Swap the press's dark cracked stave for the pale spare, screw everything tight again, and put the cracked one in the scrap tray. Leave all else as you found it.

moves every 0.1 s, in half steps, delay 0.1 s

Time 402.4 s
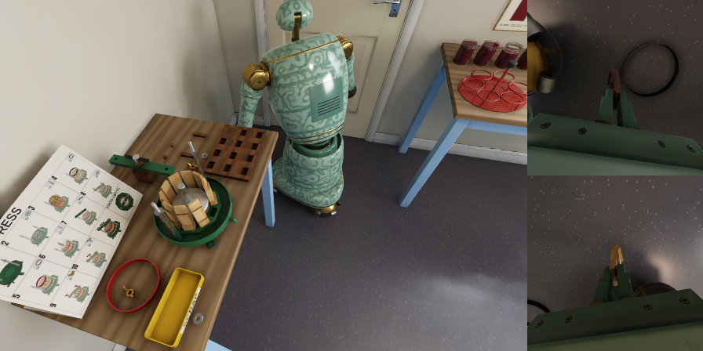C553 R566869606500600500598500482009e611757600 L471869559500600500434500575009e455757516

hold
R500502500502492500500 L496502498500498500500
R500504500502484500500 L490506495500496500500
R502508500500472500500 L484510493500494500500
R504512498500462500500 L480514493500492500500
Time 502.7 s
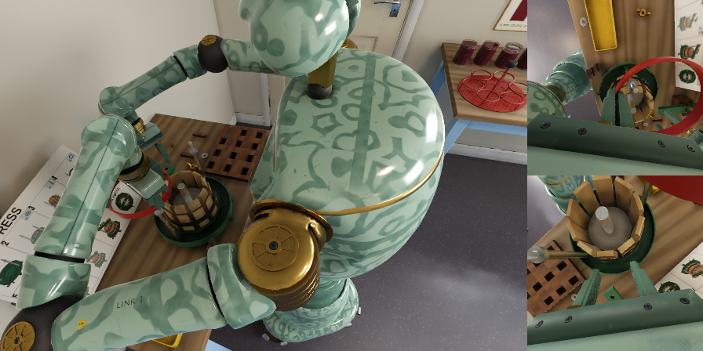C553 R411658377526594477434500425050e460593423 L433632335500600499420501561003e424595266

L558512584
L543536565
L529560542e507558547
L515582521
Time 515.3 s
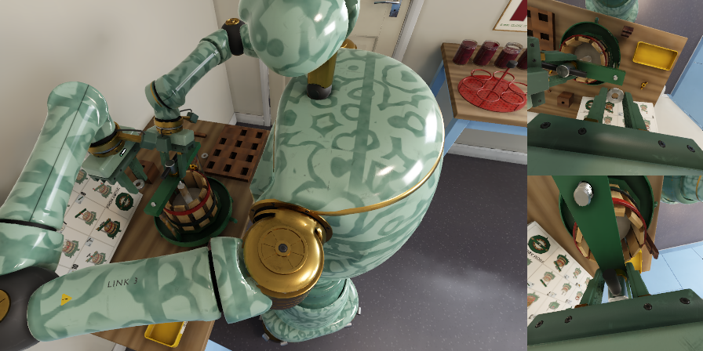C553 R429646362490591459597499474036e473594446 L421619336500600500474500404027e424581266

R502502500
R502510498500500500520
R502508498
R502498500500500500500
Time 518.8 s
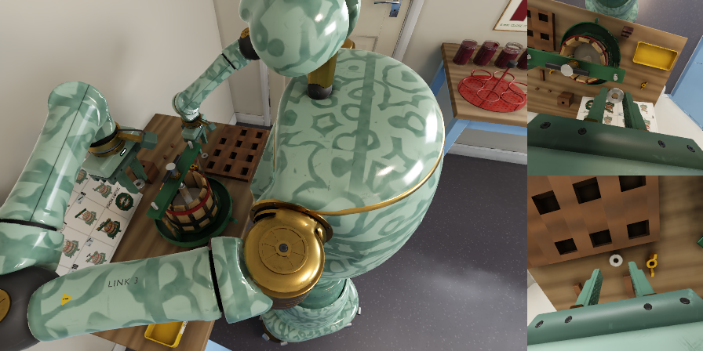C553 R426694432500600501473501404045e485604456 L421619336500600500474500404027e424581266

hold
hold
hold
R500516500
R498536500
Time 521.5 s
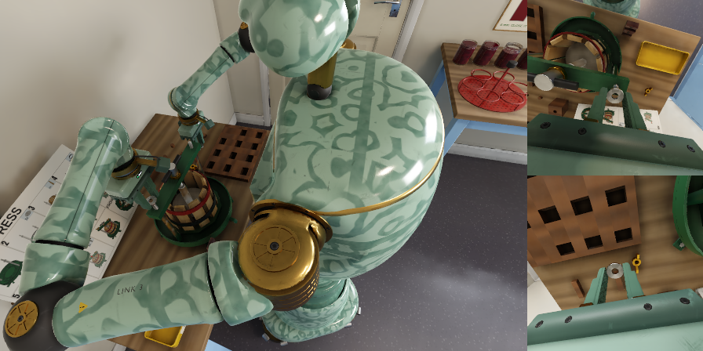C553 R427678423500600500474500403027e485593458 L421637336500600500474500404027e424595265

R511380455
R514382451
R514386445
R517402431
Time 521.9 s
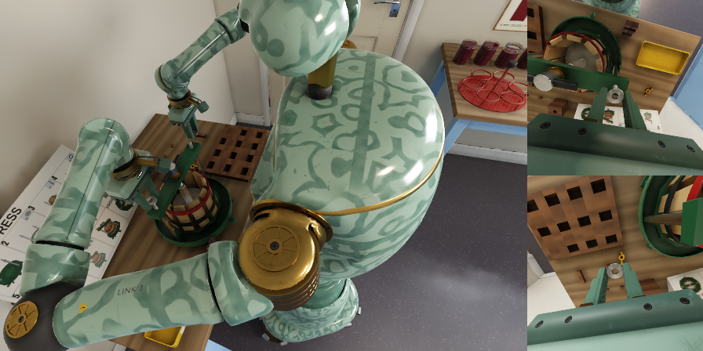C553 R430652413500600500474500403027e485579457 L421637336500600500474500404027e424595265

R520422417
R523446409
R522470411
R517490433500500500500
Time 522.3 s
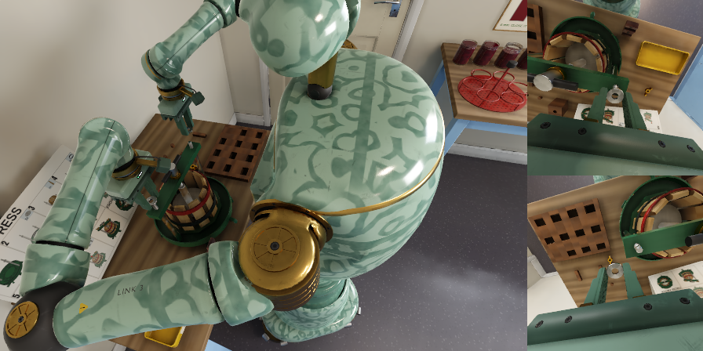C553 R434638395500600501474501403027e479569449 L421637336500600500474500404027e424595265

R511500461
R505502484
hold
hold
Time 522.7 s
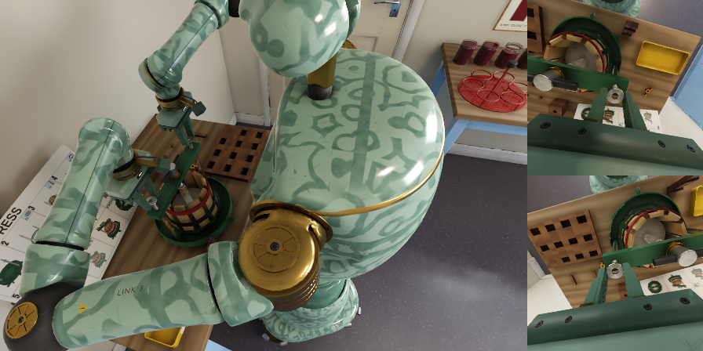C553 R436638388500600501474501403027e477568446 L421637336500600500474500404027e424595265

hold
R500500500 L500500500
R500502500 L502502500
R500506500 L502506500
R500508500 L502508498
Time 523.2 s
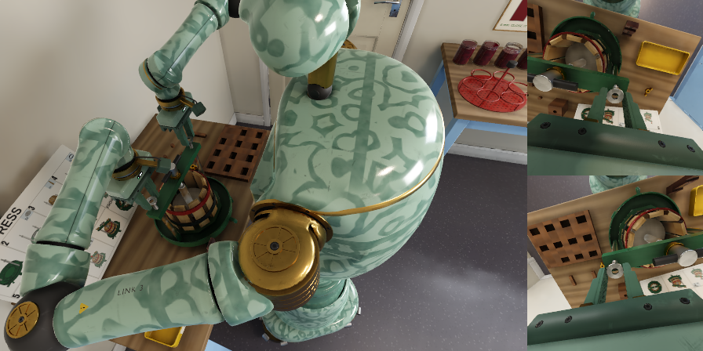C553 R436638388500600501474501403027e476568446 L421638336500600500474500404027e424595265

R500510500 L500508498
R500510500 L500510500
R502510500 L500510500
R502512500 L502510500
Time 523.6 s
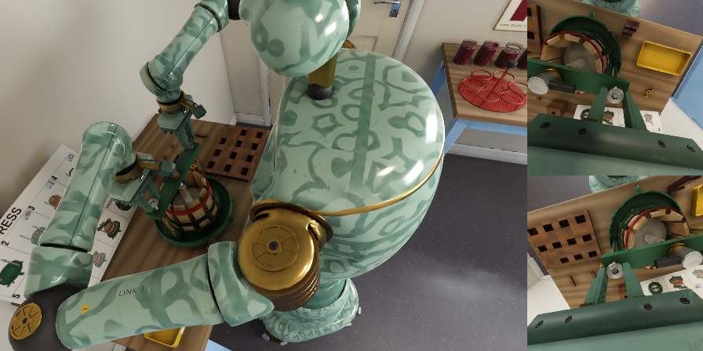C553 R436640388500600501474501403027e476569446 L421640336500600500474500404027e424597265

R500512500 L500510500
R500510500 L500510500
R502510500 L502508500
R502510500 L502508500
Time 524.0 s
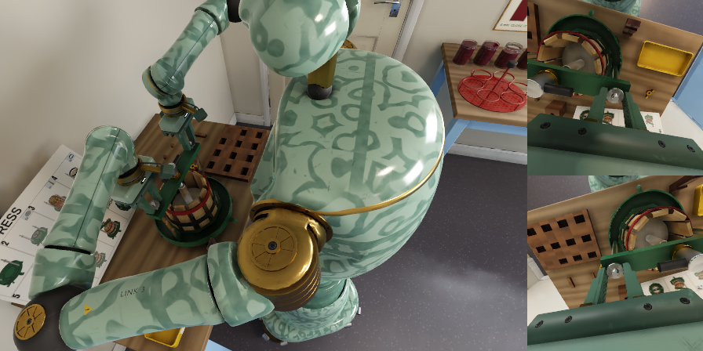C553 R436643388500600501474501403027e476571446 L421643336500600500474500404027e424599265

R500510500 L500510500
R500510500498500500518 L500510500500500498518
R502508500 L502508500
L502502500
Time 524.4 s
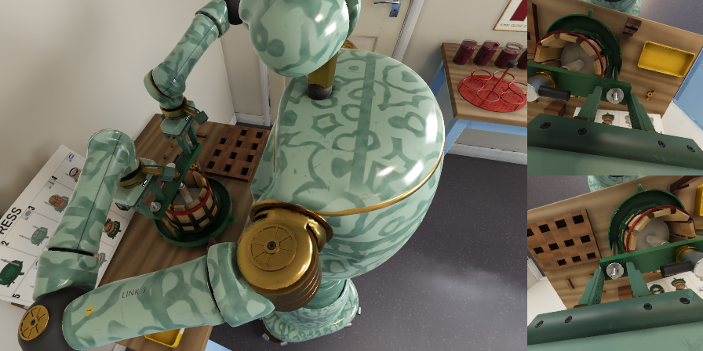C553 R436645388500600500474500403045e475573447 L421645336500600500474500404045e425600265

hold
hold
R500500500
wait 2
R500488500 L502490500
R500476500 L502476500
R502466498 L500464498
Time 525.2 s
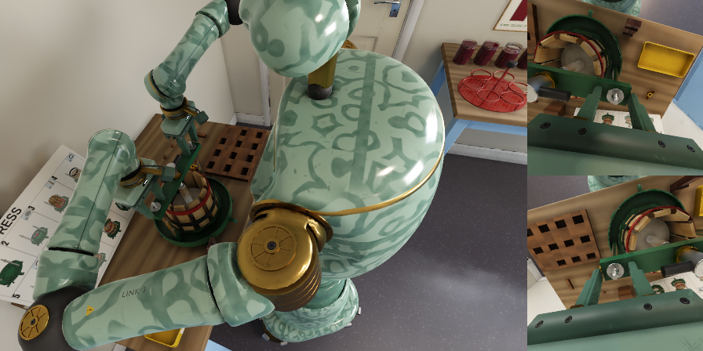C553 R435644388500600500474500403045e476571447 L421643336500600500474500404045e424598265

R500464500 L498464496
R493482514 L491478485e503494488
R480506529 L478496468
R466530548500498500500 L462506447500502500500
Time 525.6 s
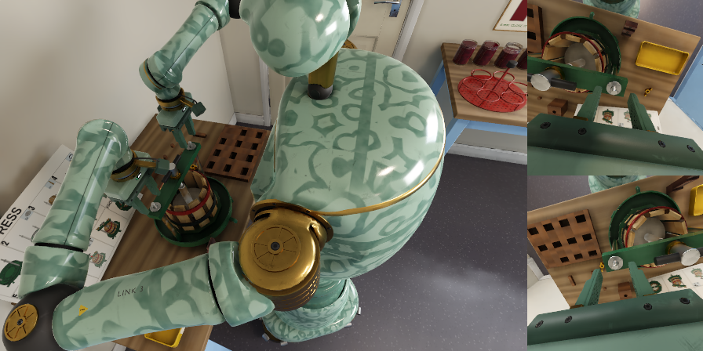C553 R434639390500600500474500403045e477570448 L420637334500600500474500404045e425596262

R457546561502496500500 L447514428500504502500
R457564561502496500500 L443530424500504502500
R464582554500496500500 L447550430500504500500
R471596544500494500500 L454574446500504500500e524558468
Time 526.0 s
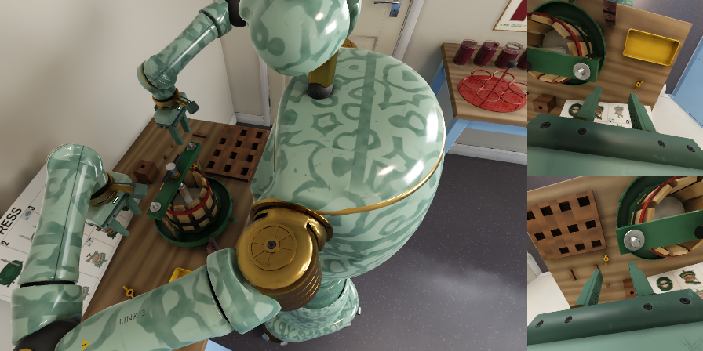C553 R425651402501600500477500403045e477581451 L409643319500600500471500404045e430601249

R477606538502494502500 L459592457500504502500e526568480
R480610533502496502500 L461600461500504502500e527566486
R480608531502496502500 L461602463500504502500
R480604531500496502500 L463604463500504502500
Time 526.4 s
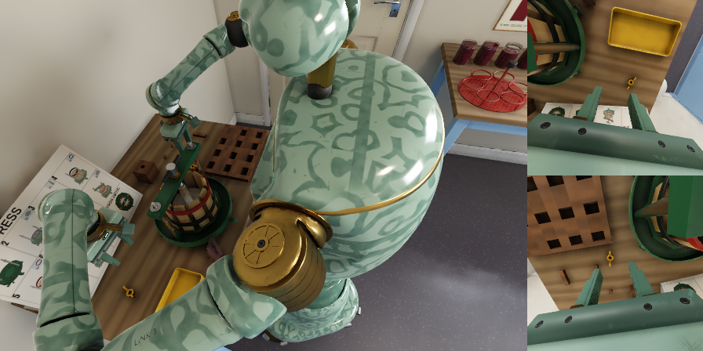C553 R420674410501600501480501402045e476596449 L399663309501600500468500405045e436615246

R482596529500496502500 L462602465500504502500
R486574521500496502500 L462600465500504502500
R491546513 L466590469500504502500
R496522506502498502500 L476568476
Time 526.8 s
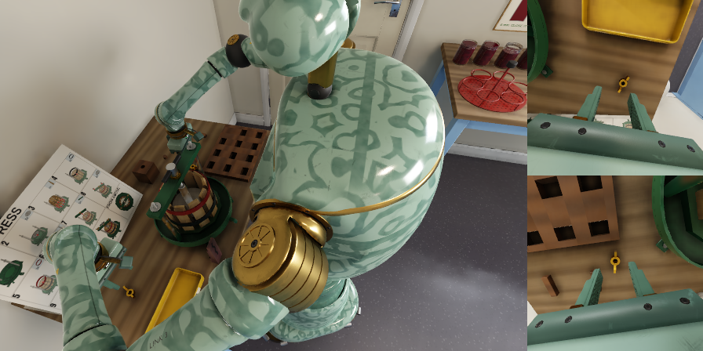C553 R417692416501600500483501401045e475607446 L391685301501600500465500406045e439625248

L485546487502502502500
L492520495
L498506500
L500498502500500502500
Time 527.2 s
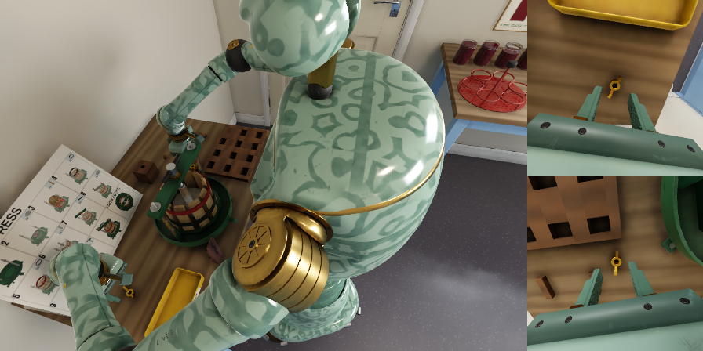C553 R416694416500600501484501401045e475607445 L388694298500600500464501407045e440627249

hold
R500502500 L500502500
R498516498498500500500 L502516500
R498534498 L504532502500498500500
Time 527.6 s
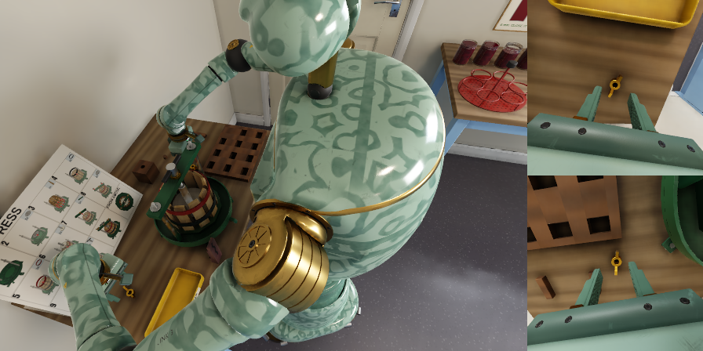C553 R416695416500600501484501401045e475608445 L388694298500600500464500407045e441628249

R498548498498498500500 L504546502
R498552500 L502552502500498500500
R500538500 L500538500
R502518500 L502518500
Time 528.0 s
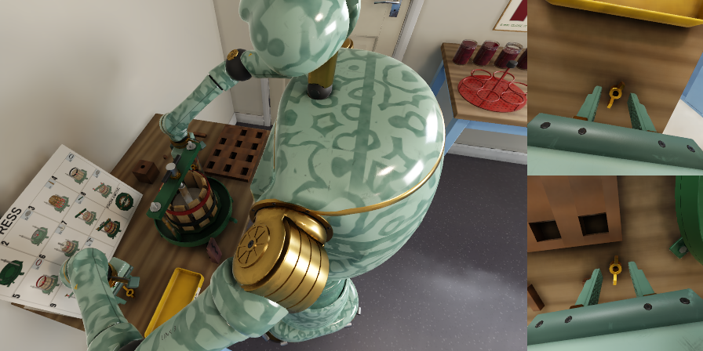C553 R416705416501600500484500401045e474615441 L389704298500600500465500406045e442632253

R502506500 L502504500500500502500
R500502500500500502465 L502500500500500502465
L500502500
R500504498 L500502500
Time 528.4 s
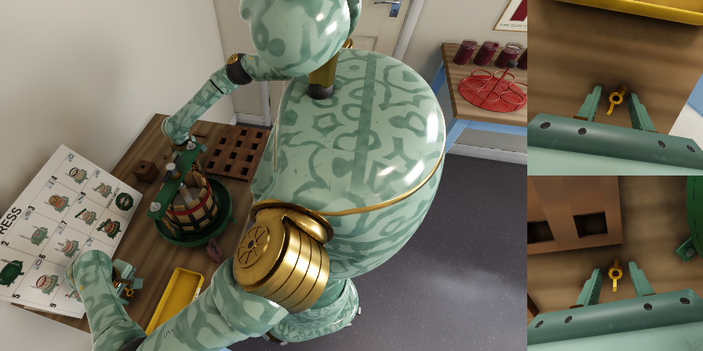C553 R416706416500600500484500401020e475615441 L389706298499600500465500406025e442632253

hold
hold
hold
hold
R500484496e498484506 L500484498
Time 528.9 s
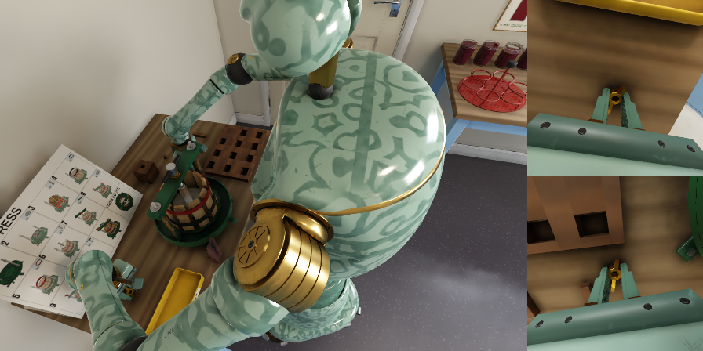C553 R416706416500600500484500401019e475615441 L389706298499600500465500406019e442632253

R502464496 L502464500
R504452498500498500500 L506454504500496500500
R506450494500496498500 L513452513500492498500
R507426488500494498500 L522432524500488498500
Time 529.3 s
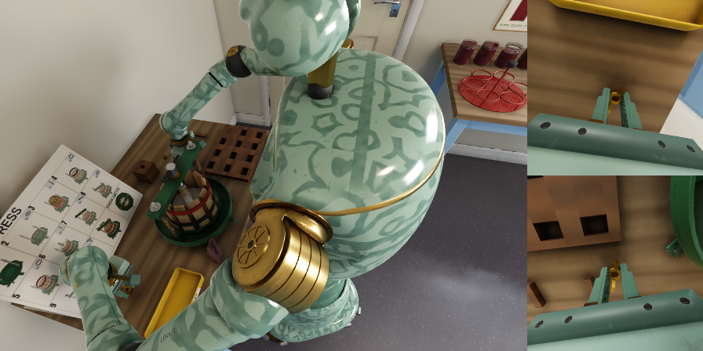C553 R416697415500600500486500401019e475609444 L390697300499600500468500405019e441629250

R509402485500490500500 L530408532500484500500
R513384483500488500500 L535394539500482500500
R515378481500488498500 L537388541500480498500
R513376481500488498500e505422514 L537386541500480498500
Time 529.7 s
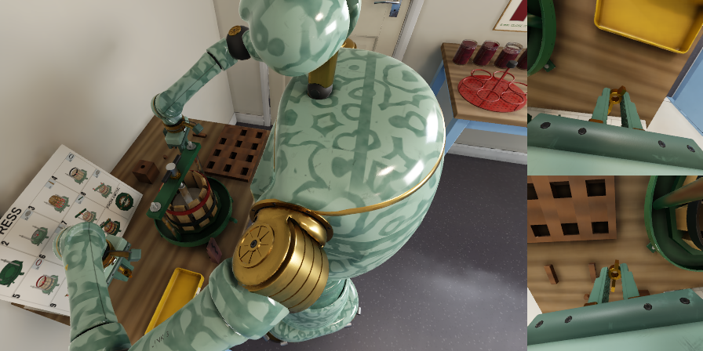C553 R419674412499600500494500400019e477596450 L397675308498600500481500402019e437620247

R513378481500488498500 L537388541500480498500
R516380475500488498500 L541390545498480498500
R522388470500488498500 L546398552498480498500
R533406454502488498500 L556408562500478498500
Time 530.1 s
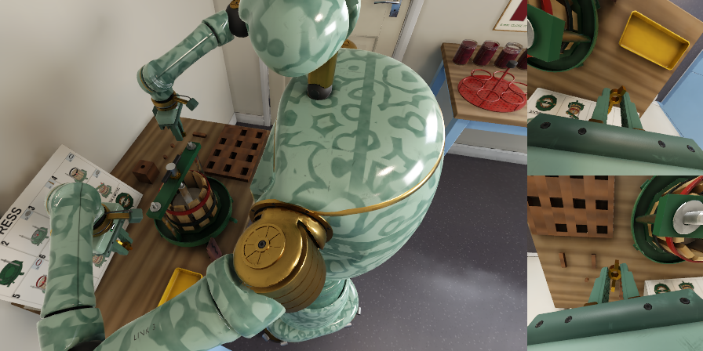C553 R422648407500600500503500400019e478580452 L405652318498600500496499400019e431607251

R547428435502488500500 L563422571500478498500
R554452424500488500500 L563438571500482498500
R554474426500490498500 L557454566500484498500e480464555
R540492447500494498500 L541476547502488498500e487480541
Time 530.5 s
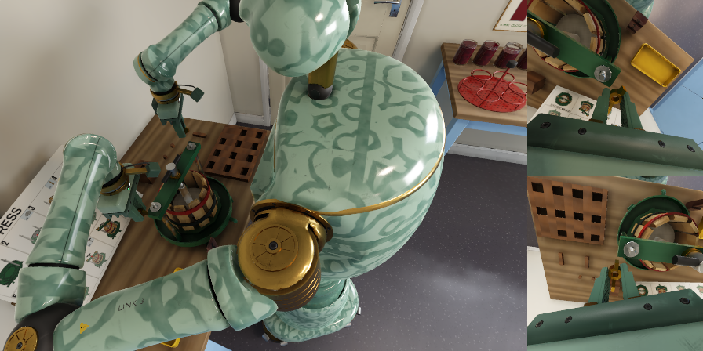C553 R433637392500600501511501401019e477571448 L418638332499600499510499401019e425595262

R522502468498496498500 L524492528502494500500e494490524
R511502485 L511498511
R504500494
L502500500
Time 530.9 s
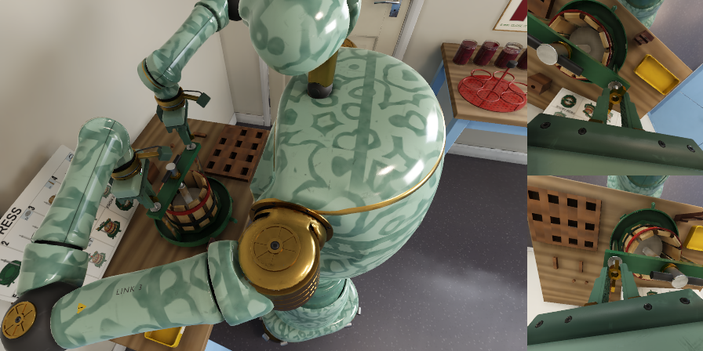C553 R436638388501600501513500401019e476570447 L421637336499600500513500401019e424594265

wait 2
R500498500
R500498500
R498498500
hold
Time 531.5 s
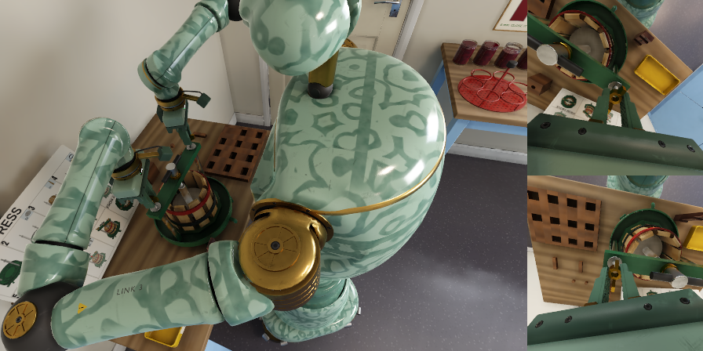C553 R435638388501600501513501401019e476570446 L421637336499600500513500401019e424594265

hold
hold
R502500500500500502500 L500500498500498498500
R502502500500498502500 L498502498
R502504500 L500504500
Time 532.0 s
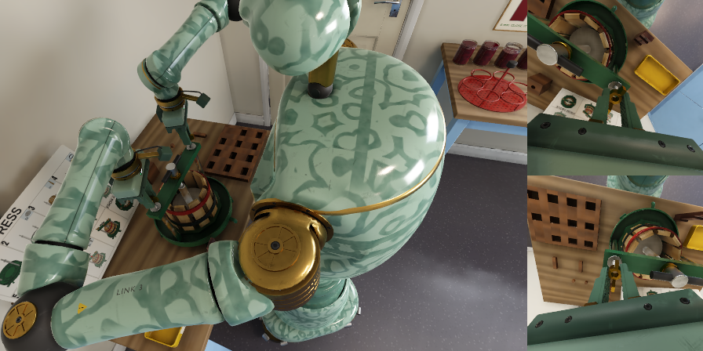C553 R435638388500600501513501401019e476570447 L421637336500600500514500401019e424594265

R502508500 L500508500
R502510500 L500510500
R502510500 L502510500
R500510500 L502510500
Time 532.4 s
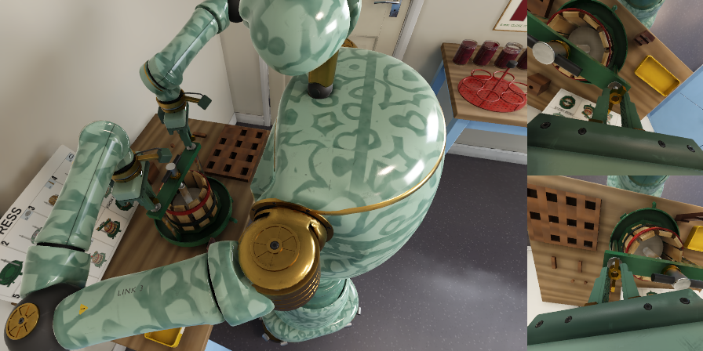C553 R435640388500600501514501401019e476572447 L421639336500600500514500401019e424596265

R500512500 L500510500
R500512500 L500510498
R502508500 L500510500
R502504500500500502500 L502506500
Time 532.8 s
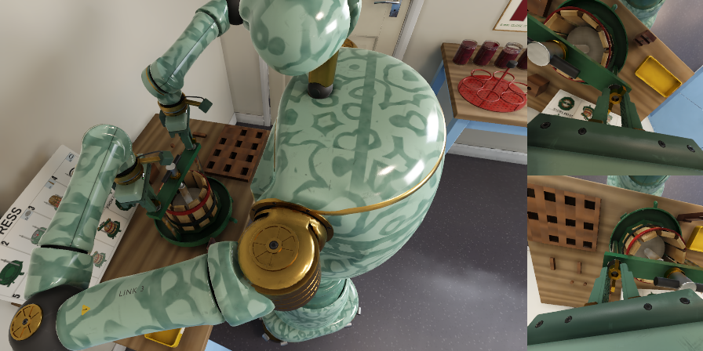C553 R435642388500600501514501401019e476573447 L421642336500600500514500401019e425597264

R500498500500500500500
L500498500
hold
hold
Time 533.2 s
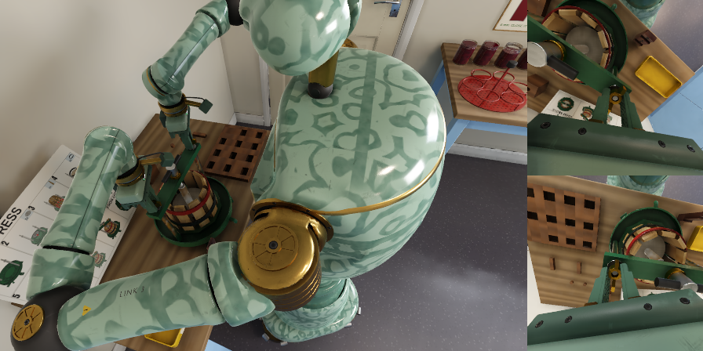C553 R435642388500600501514501401019e476573447 L421642336500600500514500401019e425597264

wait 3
R502500498
R502502498
R500504500
hold
hold
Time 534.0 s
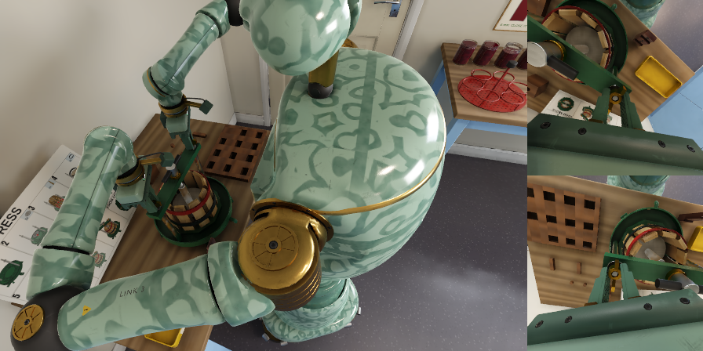C553 R436643388500600501514501401019e476573447 L421642336500600500514500401019e425597264

L500500500
R500500498 L500502500
R500502498498506502500 L500504500500504500500
R500502498498530502500 L500504500500528500500
R500502498500556500500 L500504500500556500500
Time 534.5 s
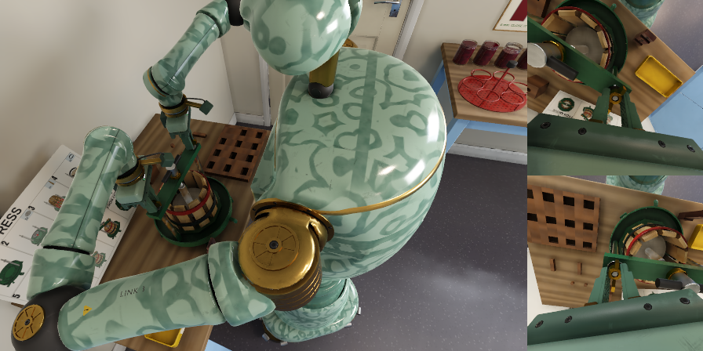C553 R436643388499600500504501400019e476573447 L421642336500600500505500400019e425598265

R500502498500568500500 L500504500500570500500
R500502498500572502500 L500504500500572500500e503530508
R500502498500572502500 L500504500500572500500
R500502498500566500540 L500504500500566500540
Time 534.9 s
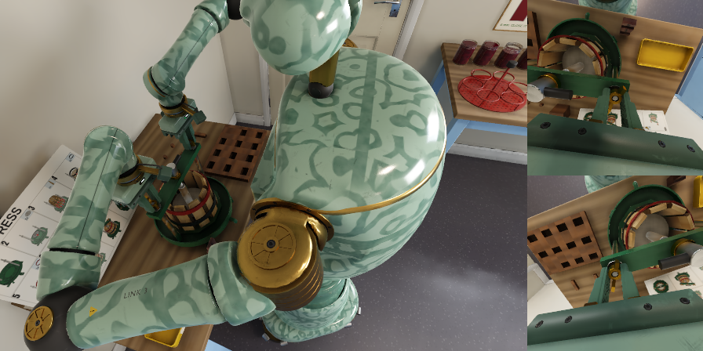C553 R436643388499600501454501411019e476568445 L421642336500600500454500411019e425603266

R500502498500542500540 L500504500500542500540
R498500498500514502532 L500502500500516500535
R500498500500502502500
hold
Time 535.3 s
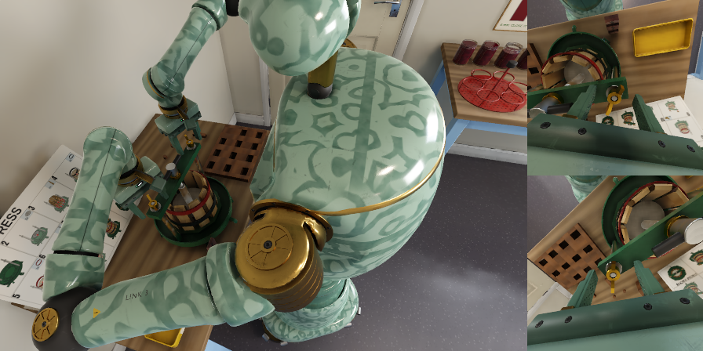C553 R435643388499600501439500421062e476566444 L421643336500600499438500421062e425604266

R502498500
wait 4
R502500500
hold
R502500500
hold
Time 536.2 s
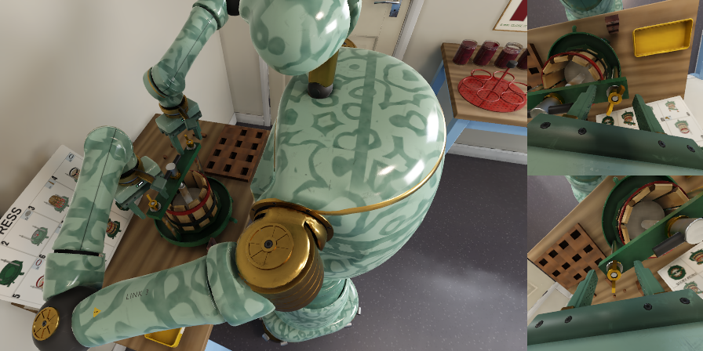C553 R435643388499600501439500421062e476566444 L421643336500600499439500421062e425604266

hold
R515484511500518498500 L489484487500514502500
R524472524500534498500 L480472474502528502500
R510476531500524500500 L496478468502522500500e506498470
R491492535500508500500 L513492465e508502469
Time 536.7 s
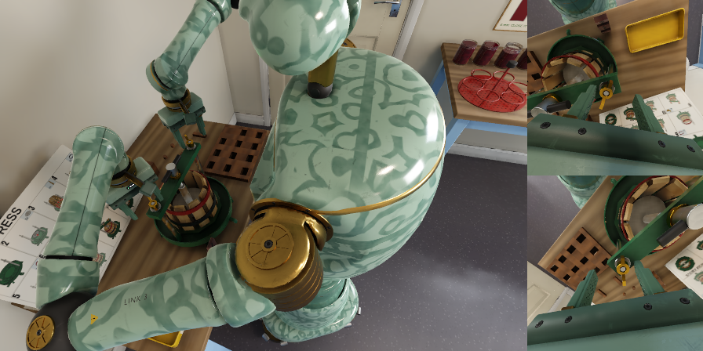C553 R438639392500600501427501432062e480562447 L419639331500600500429500430062e426603262

R494500534 L506498468e508502471
R510500529 L492500471
R522498524 L482500475
R529498516 L471500480
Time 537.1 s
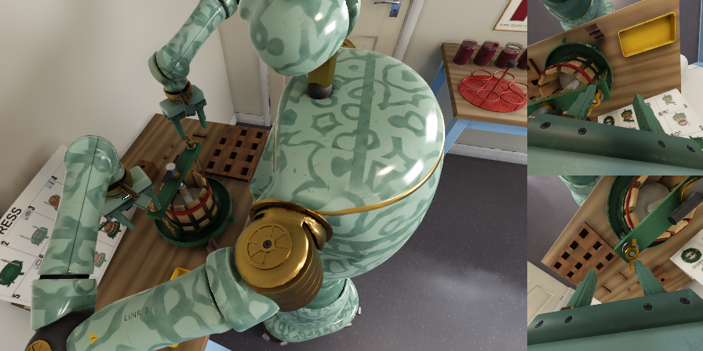C553 R439639399500600501427501432063e484563452 L418639325500600501428500431063e428604256

R534500500 L466500496
R535500485 L465500513
R534500470 L468498530
R531500462 L471498536
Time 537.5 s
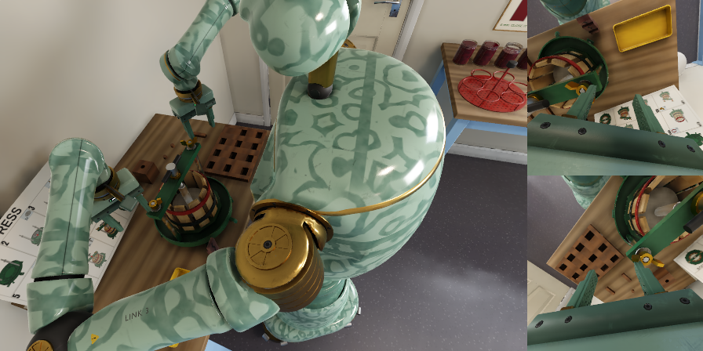C553 R446639396500600501426501432062e486561453 L411639327500600500428500431062e427604260

R515500463 L487500535
R494500468 L506500531e496506530
R480500472 L520500526
R473500480 L529500520
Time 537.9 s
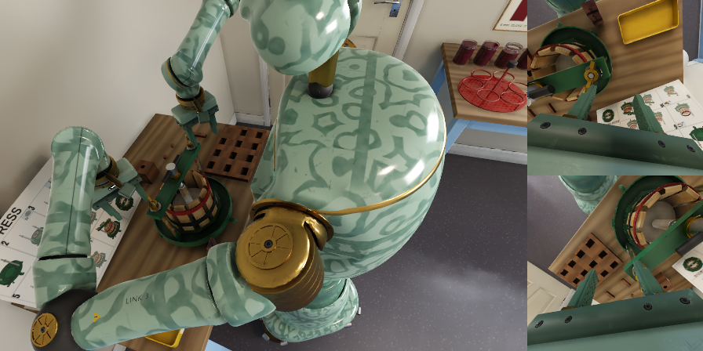C553 R446640390500600502426501432061e481560448 L411639334500600500428500431062e425604266

R468500494 L534500506
R467500512 L537500491
R468498528 L536500475
R471498538 L533500464
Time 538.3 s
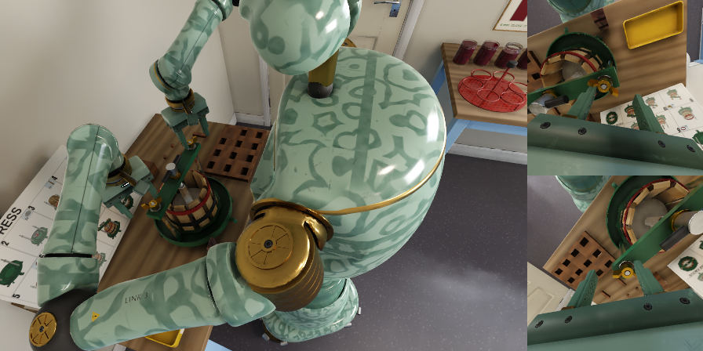C553 R439640391501600501427501432062e480562447 L418639333499600500428500430062e426603263

R485500537 L519500461
R502500530 L500500468
R518500525 L484500473e507506480
R528500522 L474500478e505508486
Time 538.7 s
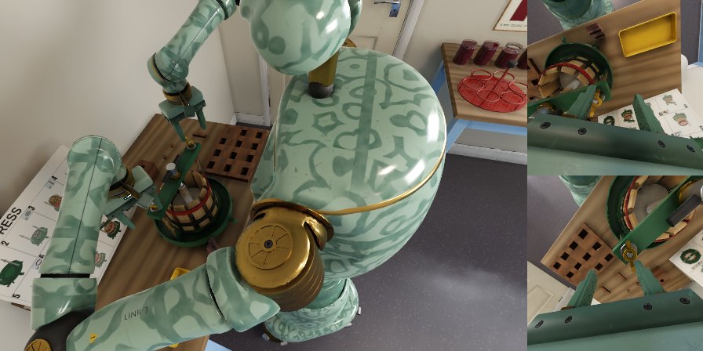C553 R438640398500600501427501432063e483563451 L419639326500600501428500430063e428604256

R533500510 L467498490e500504498
R535500492 L466498506e497504512
R536498475 L466498524
R535500462 L467500534
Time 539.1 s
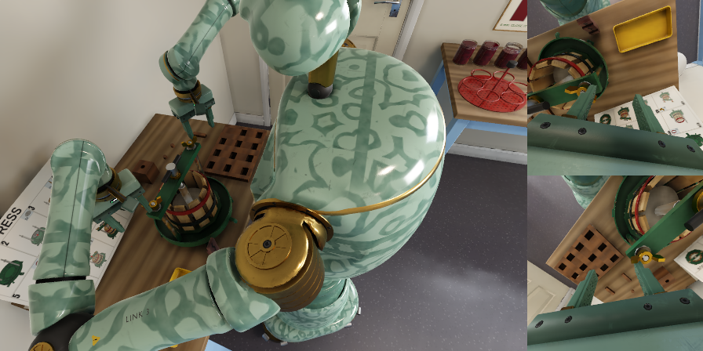C553 R445640397499600501426501432062e486562453 L412639327500600500428500431062e427604259

R523500462 L479500537
R502500468 L498500532
R484500473 L516498527
R474500476 L528498524
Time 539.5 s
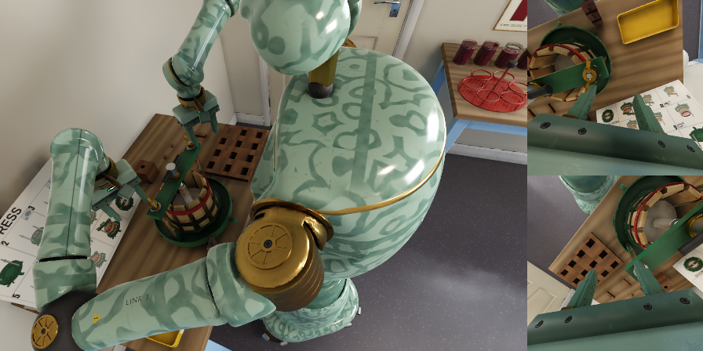C553 R446640390500600502426501432061e482560448 L410640333500600500428500430061e425604266

R471500486 L533500512
R470500502 L532500496
R466498522 L536500479e506504474
R467498536 L537500465e509504465
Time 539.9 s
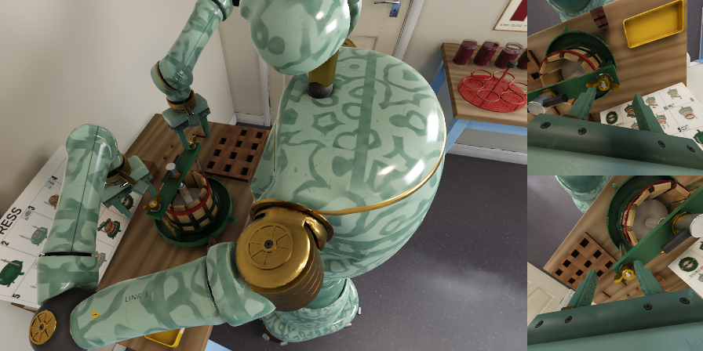C553 R440640390501600501427501432062e479562446 L417640333499600500428500430062e426604264

R479500539 L527500462e511502463
R498500534 L508500467
R514498529 L488500471
R524500526 L476500474
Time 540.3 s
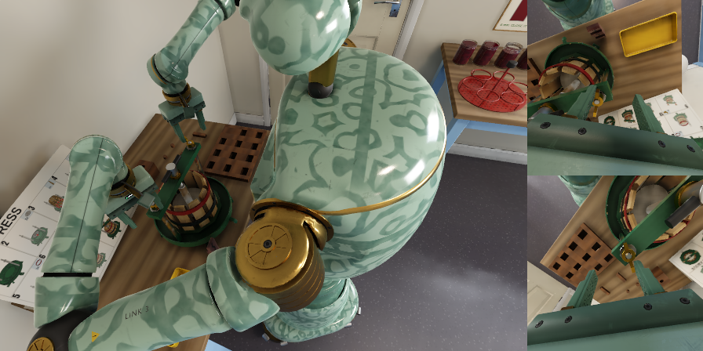C553 R438640398500600501427501432063e483563451 L419640326500600501428500430063e428604257

R531500514 L469498486
R534500498 L468498500
R536500481 L464500519
R537500465 L463500533
